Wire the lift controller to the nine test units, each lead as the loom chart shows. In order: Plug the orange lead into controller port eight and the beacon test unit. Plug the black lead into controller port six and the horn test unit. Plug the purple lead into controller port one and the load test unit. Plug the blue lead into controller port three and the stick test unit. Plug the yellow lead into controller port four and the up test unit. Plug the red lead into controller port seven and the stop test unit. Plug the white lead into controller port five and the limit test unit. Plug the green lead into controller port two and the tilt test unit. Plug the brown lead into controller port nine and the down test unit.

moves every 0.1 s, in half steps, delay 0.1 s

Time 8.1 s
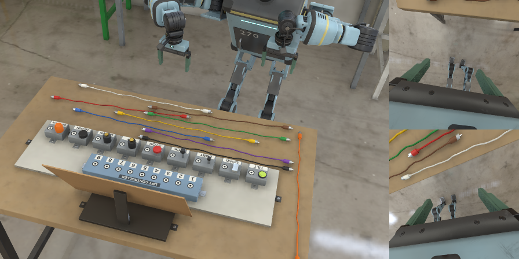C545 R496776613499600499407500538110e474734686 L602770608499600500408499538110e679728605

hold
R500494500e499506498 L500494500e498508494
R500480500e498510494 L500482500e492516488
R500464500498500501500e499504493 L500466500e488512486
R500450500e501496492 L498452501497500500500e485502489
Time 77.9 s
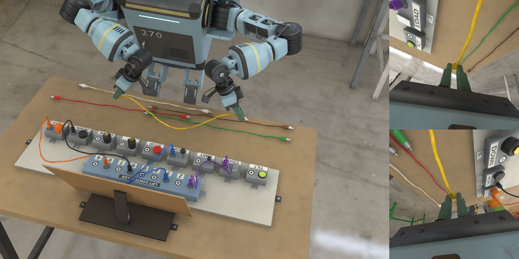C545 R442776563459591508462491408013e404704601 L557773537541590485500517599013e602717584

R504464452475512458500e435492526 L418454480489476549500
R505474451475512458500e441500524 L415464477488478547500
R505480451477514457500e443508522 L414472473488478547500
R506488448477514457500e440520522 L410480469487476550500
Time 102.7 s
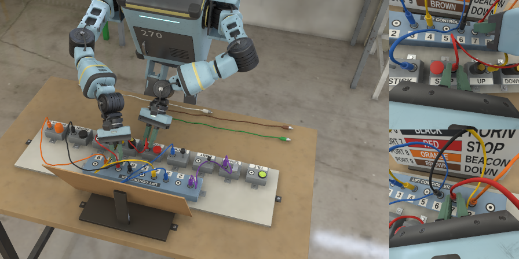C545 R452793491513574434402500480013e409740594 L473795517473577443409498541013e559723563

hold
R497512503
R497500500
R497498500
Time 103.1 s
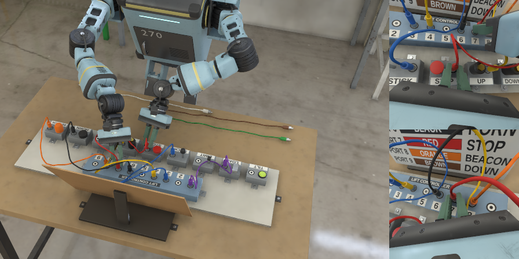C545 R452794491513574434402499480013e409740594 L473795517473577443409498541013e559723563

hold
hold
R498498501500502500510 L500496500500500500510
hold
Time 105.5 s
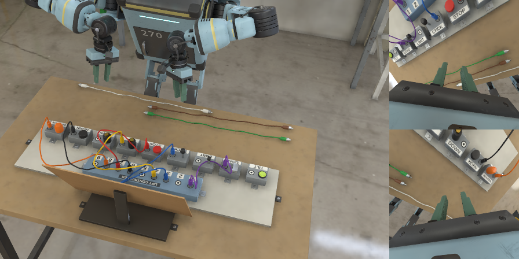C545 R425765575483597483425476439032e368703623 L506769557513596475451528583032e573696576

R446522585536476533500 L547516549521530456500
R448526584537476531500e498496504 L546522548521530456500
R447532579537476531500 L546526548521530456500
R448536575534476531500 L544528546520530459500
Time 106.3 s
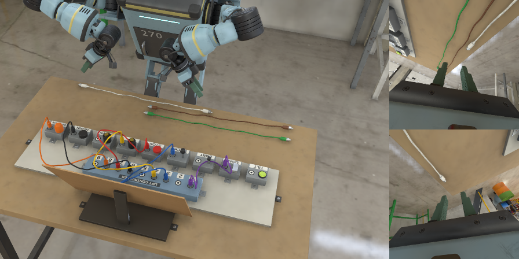C545 R403780608439578515462488408032e368709620 L526781576562577483510513599032e554700569

R468574543528480524500e528550453 L528570526517522467500
R481570527517488514500 L519568516510514478500
R490552513508496506500 L509552508505508490500
R495528504 L503528503
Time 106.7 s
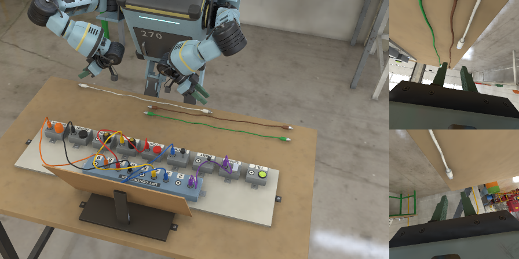C545 R397796616426565520474500403032e373719612 L531796581574564481525500597032e543712565

hold
L500504500
hold
hold
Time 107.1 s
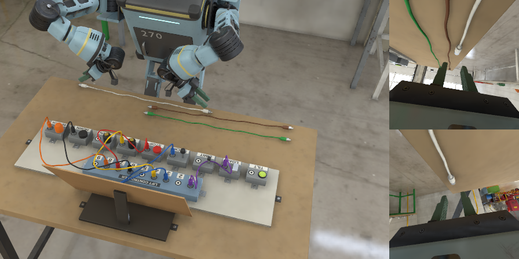C545 R396798616426564520474500403032e373720612 L531798581574564480526500597032e543713564

hold
R502520499500498500489 L500518503497500500489
R500538497 L500538503
R499542496500498500500 L500544500
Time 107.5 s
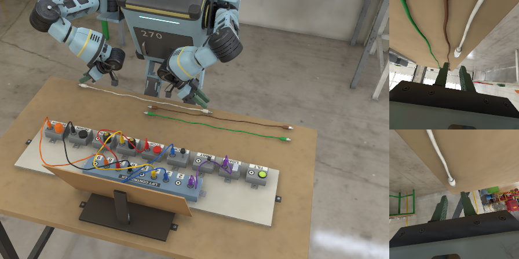C545 R396802616426564519475500403021e374723611 L531802582574564480526501597021e541717564

R500536497 L500536500e485524497
R500528500 L501528502
R500522500 L500520500
R500516500 L500516500
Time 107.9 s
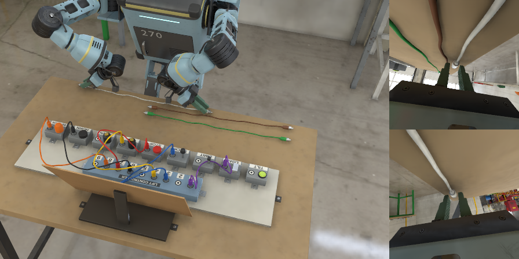C545 R396808616426564519475500403021e375727609 L531809582574564480526500597021e539721563

R500508500500500500479 L500508500500500500479
hold
hold
hold
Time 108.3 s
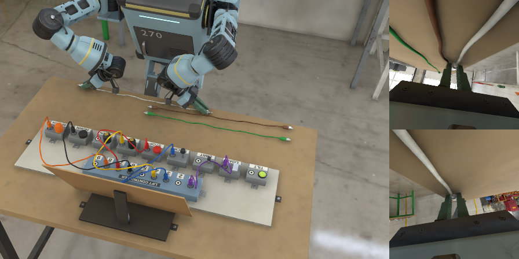C545 R396809615426564519475499403013e375728609 L531809582574563479526501597013e538722563

R501496502 L500500503
R502468499 L496470498
R502432490497502497500 L488436492502498506500
R504412473484512487500 L471412478494488521500
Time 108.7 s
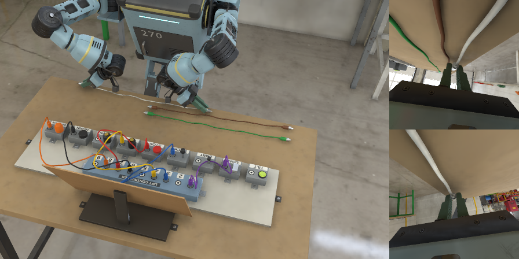C545 R397802615426565518475499403013e374723611 L529803581573565480526501597013e541716564

R508412459472522476500 L453410464489480536500
R509428448465528472500 L439424452487474543500
R510448441463528469500 L432446445485474544500e552454518
R511464438463528469500 L430462442483474545500
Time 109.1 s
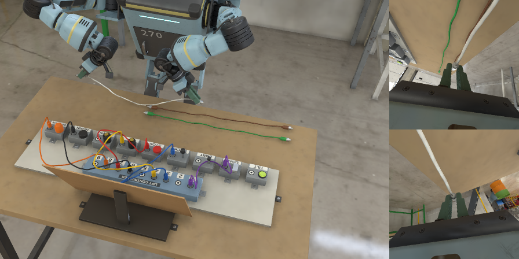C545 R399787605444582513456484412013e363711624 L517787571555582484506515599013e554703568

R511470436462530467500e470486549 L424468438483472548500
R511474433462530467500 L423474437483472548500
R513474429460528468500 L420476434483474548500
R513474426461528470500 L415474431483474548500
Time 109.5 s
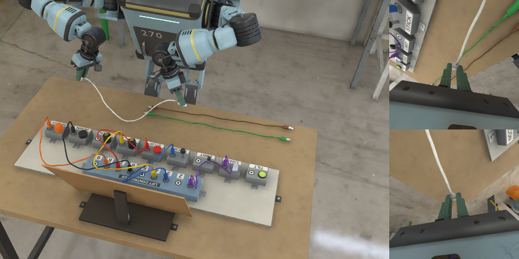C545 R401780590467594497434475430012e357710634 L501780558526595482479524595013e560702569

R513470429465526472500 L416470429485476544500e497500500
R511468438472520476500 L430468442487482534500e492498499
R508470454480514483500 L445470457491488523500e489498499
R505482475489508491500 L471484478495494512500
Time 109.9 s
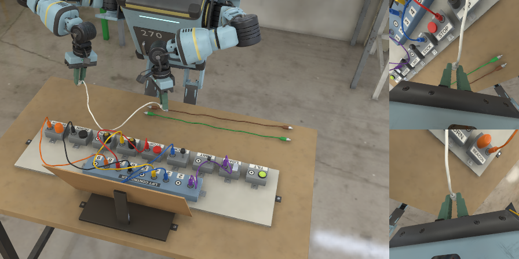C545 R404773577483597481419475446012e355711637 L486773546504597476459523588013e558702569

L491496492
hold
hold
hold
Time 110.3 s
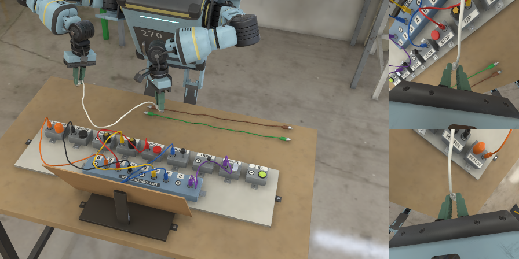C545 R404773576484597480418475448012e354711637 L484772545503597475458523588013e558702569

hold
L500500500
hold
hold
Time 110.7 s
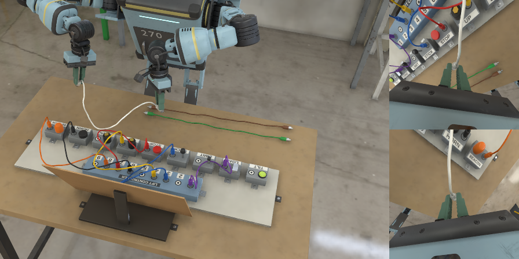C545 R404773576484597480418475448012e354711637 L484773545503597475458523588013e558702569

B500503504
B501509513
B502517524
B502524533
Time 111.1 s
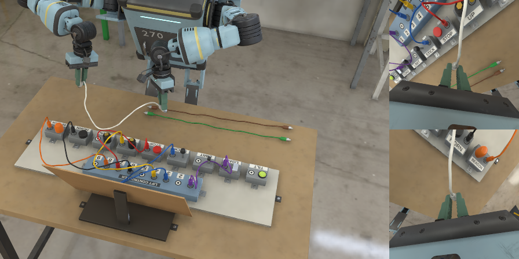C545 R410773572485597479420475445012e359711631 L492772544504597475455524586013e565702570

B502529541
B502531545
B502532546
B501530543
